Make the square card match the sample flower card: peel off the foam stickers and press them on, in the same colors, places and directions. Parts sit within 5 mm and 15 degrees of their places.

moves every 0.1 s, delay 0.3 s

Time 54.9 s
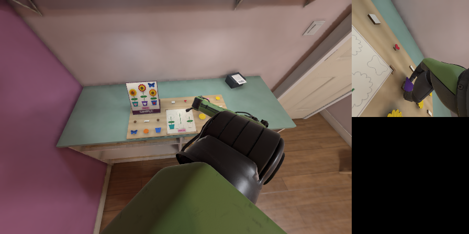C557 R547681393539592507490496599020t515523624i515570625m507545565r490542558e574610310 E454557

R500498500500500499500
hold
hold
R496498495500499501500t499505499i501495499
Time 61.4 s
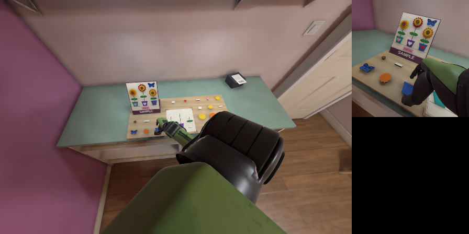C557 R470680344463593497480495598036t515512624i515582626m507544574r490540566e551632274 E454557

Rt501503499i501495499m500500499r500500499
Rt500507499i501492498m500500497r500500497
R500502501t501511497i502487496
Ri501488497m500500497r500500497
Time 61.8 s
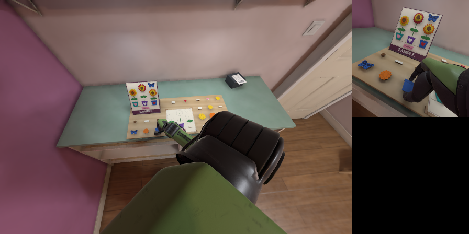C557 R470683344463593495481497598021t515522624i515571626m507544574r490540566e550632274 E454557

Rt500513497i501487497m500500497r500500497
Rm500500497
R501500501m500500497r500500497
R501499501m500500497
Rt500511498i502490498m500500497r500501497
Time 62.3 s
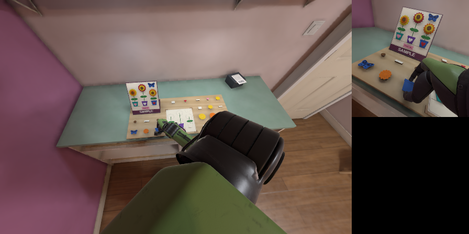C557 R470683344463593495481497598019t515523624i515569625m507544570r490540562e549633274 E454557

R500498500t500507499i501494499m500500497
R500497500t501505499i501495499m500501498
Rr500501500
R500498500501500500500
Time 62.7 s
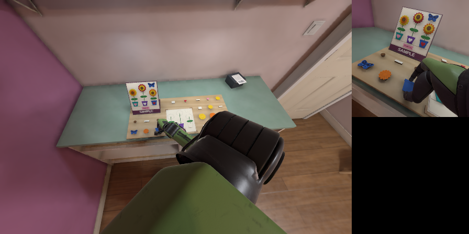C557 R471683344463593495481497598019t515523624i515569625m507544566r490541559e550632274 E454557

R500496500m500500501
R500493500501500501500
R500490500502500501500
R500488499502499501500
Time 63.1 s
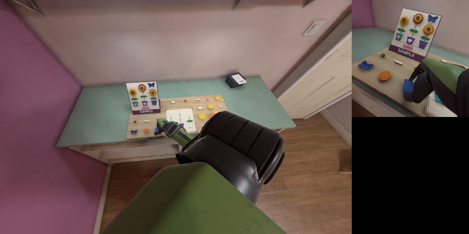C557 R471682344463593496481497598020t515522624i515570625m507545564r490542558e550632274 E454557

R500493499
hold
R500500500
hold
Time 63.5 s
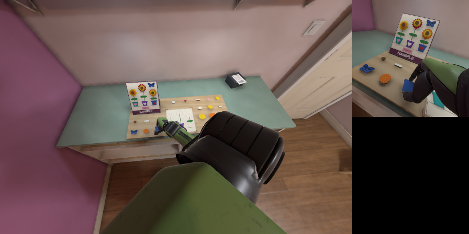C557 R471678344462592497480494598020t515522624i515570625m507545565r490542558e552632274 E454557

R501500500t500505500i500495500r500500501
R506499501t500504500i500497500m500499501
R513497502501500499500m500499502r500499502
R520496503502500499500i501496499
R527495505503500498500
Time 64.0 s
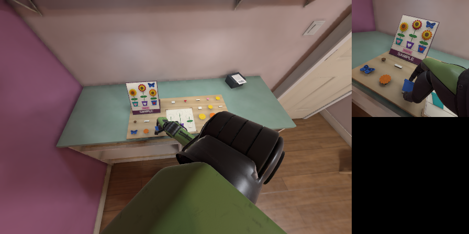C557 R471678344462592498480494598020t515522624i515570626m507545565r490542558e552632274 E454557

R536497507503500496500
R543498508503499494500
R546499509503498493500
R547499509502498492500
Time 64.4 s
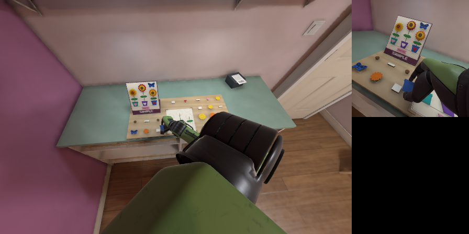C557 R481676346465593501480491598020t515522624i515570625m507544567r490541560e561628277 E454557

R547499509501498491500
R547500510501498490500t500503499i500497499m500500501r500500501
R545502510500498490500
R541503509499499490500
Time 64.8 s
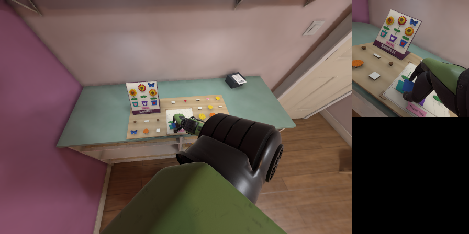C557 R501676350475597503476491597020t515522624i515570625m507544567r490541560e579616285 E454557

R533506507499501493500m500500501
R525510505498504497500
R517512502498506500500
R510511501498505501500
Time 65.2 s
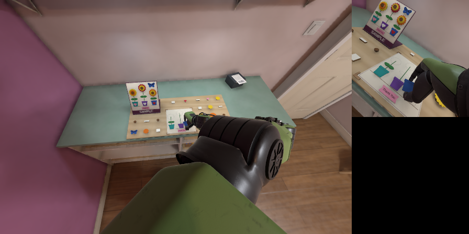C557 R521677354489599502473495596020t515522624i515570625m507544568r490541561e592599297 E454557

R504507500499503501500
hold
hold
hold
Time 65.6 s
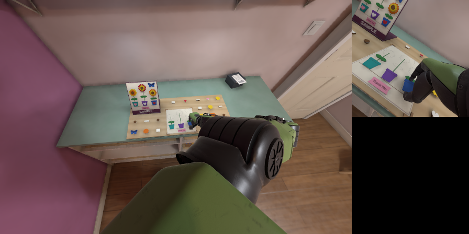C557 R527682355489599500480498598020t515522624i515570625m507544569r490541561e593596298 E454557

R499500500500500501500t500502500i500498500
R499501501t499500500i500499500
Rt500498500i500502500
R500500500t500497500i500503500
R500494497500499499500t500497500i500503500
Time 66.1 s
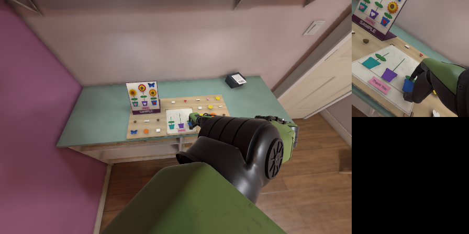C557 R527682355488599500480498598020t515522624i515570625m507544569r490541561e593597297 E454557

R501490495499498498500i500503500m500500501r500500501
R500492496i500503500m500500503r500499503
R500497498m500500504r500499504
Rt501499500m499500504r500499504
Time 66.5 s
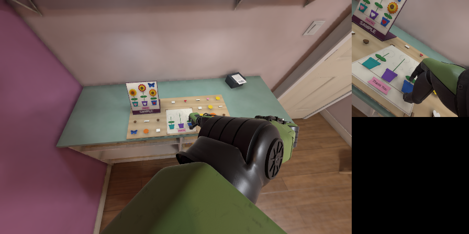C557 R527681355488599500480498598025t515519624i515573625m507544569r490541561e593596298 E454557

hold
R500500499500500499500
R501502496501501494500m500500501
R501504492500501488500
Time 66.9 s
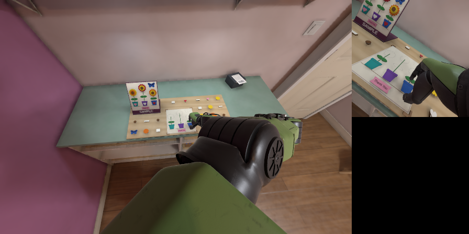C557 R527679354489599499478498598027t515518624i515576625m507544573r490540565e594594299 E454557

R500504487499501485500
R499503486498501486500
R499507491498501492500
R500511497498501498500
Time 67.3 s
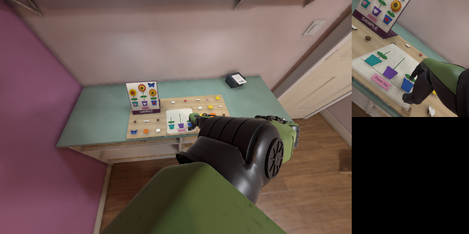C557 R528680352498600500479500598028t515517624i515576625m506543574r490540566e593598296 E454557

R500508499
hold
Ri501501501
hold
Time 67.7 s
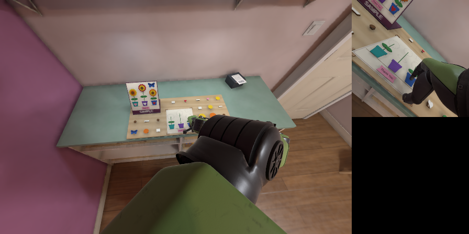C557 R528682349510599497481504598027t515517624i514575625m506543574r490540566e589606291 E454557

R501505498t500496500i502507501
R501498497500499499500t500487501i502518501
R502490499501498498500t500487500i502522500
R509486509503494495500i500513499
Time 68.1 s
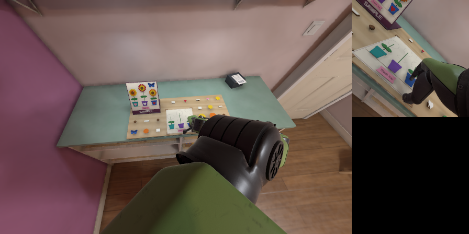C557 R528682349510599498481504598027t515517624i514574625m506543574r490540566e588606291 E454557

R518486519505491492500i499501500
R526491529505491490500i499496500
R531496536505493490500t500499500
R531501537504495492500
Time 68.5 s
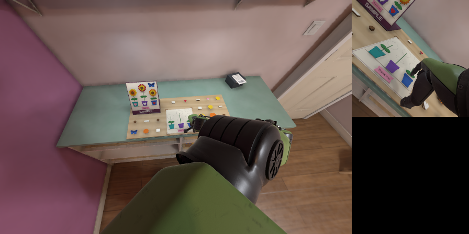C557 R530678350514599500477503597049t515505624i516594625m506543574r490540566e591601295 E454557

R527504532504498495500
R520507524502501498500
R513508516502502501500
R506506508501502502500
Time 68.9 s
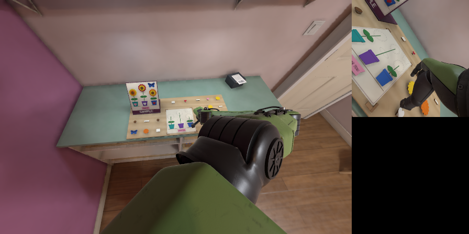C557 R543676364527596509467500594049t515503624i515590625m506544574r490540566e593590306 E454557

R502502503
hold
hold
R500507501500501501500t500506500i500495500
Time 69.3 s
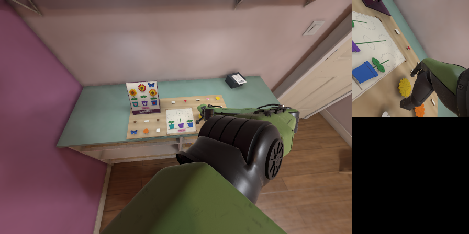C557 R549680372527596511468498595049t515503624i515590625m506544574r490540566e593590307 E454557

R499514501499502502500t500513500i500487500
R499511500t500513500i500487500
Rt500505500i500496500m500500499
Rt501508500i500493500m500500497r500501498
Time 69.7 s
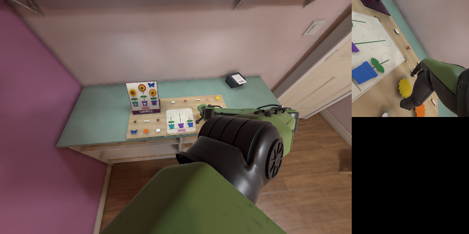C557 R549681372527596511469498595047t515504624i515589625m506544574r490540566e592592306 E454557

R500500501500500500500t502513499i501487499r500500497
Rm500500497r500500497
Rt501515498i501486498m500500497r500500497
Ri501486498m500500497r500500497
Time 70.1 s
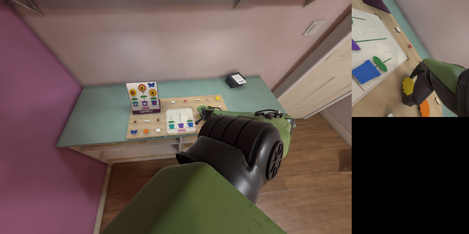C557 R549683372526596510470498595034t514513624i515580625m506544573r490540565e591595304 E454557

R501499501m500500497r500500497
R501498501m500500497r500501497
R500498501
R500497501500500499500t500514498m500500497r500501497
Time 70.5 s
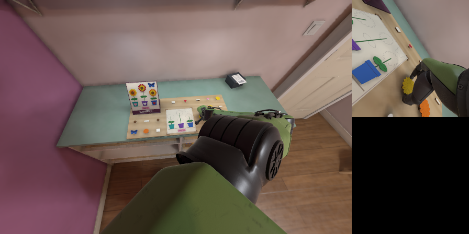C557 R549683372526596510470498595031t515515624i516578626m506544569r490540561e591595304 E454557

hold
R500498500
R500498500500499500500t501513498i501488498m500501498r500501499
R499495500t501512498
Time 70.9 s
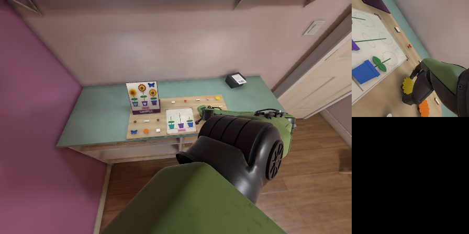C557 R549683372526596510470498595031t515515624i516578626m506544566r490541558e591594305 E454557

R499493500500499499500r500501499
R500490500501499498500i501487498
R500489499501498498500t501513498
R499493499
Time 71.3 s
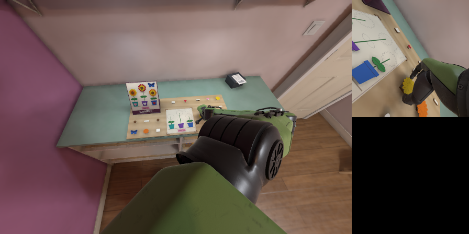C557 R549681372526596511469498595032t515515624i516578625m506545563r490542556e592593306 E454557

R499498499500499499500
hold
R500500500
R499499500
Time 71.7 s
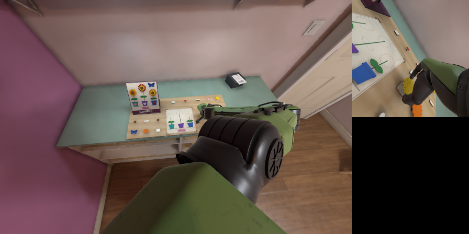C557 R549678372528595512467498594032t515515624i516578625m506545563r490543555e593588308 E454557

R494498500500500501500t501510499i500491499
R487497500501499501500t501508499i500492499
R479496500501499502500t501507500i500494500m500500501r500500501
R471496500501499504500t500506500r500500502
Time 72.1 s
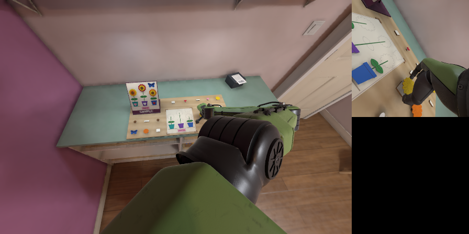C557 R549677372529595512467498594032t515515624i516578625m506545563r490543555e593588308 E454557

R463497500501500506500t500506500i501495500m500500502r500499503
R456498501501501507500t500505499m500499503
R452499501501501508500r500499502
R451499501500500508500i500495499m500500502
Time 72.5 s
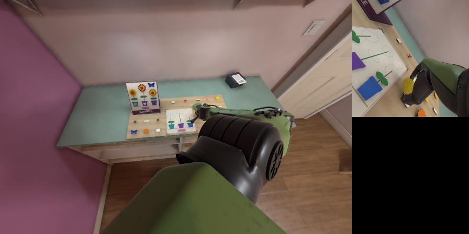C557 R539676372524596514466495594033t515514624i515579626m506545564r490543557e591594306 E454557

R451499501499500507500t500505500m500500502r500500502
R452500501499501507500
R453502501498500506500i500496500
R455503501497500504500t500505500
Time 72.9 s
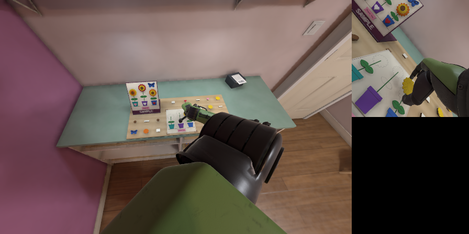C557 R517676373513598514468491594032t515514624i515579625m506544567r490542559e580610301 E454557

R464506501496500503500m500500501
R474510501496501502500t500504500r500499501
R484512501496501500500
R491511501497501499500
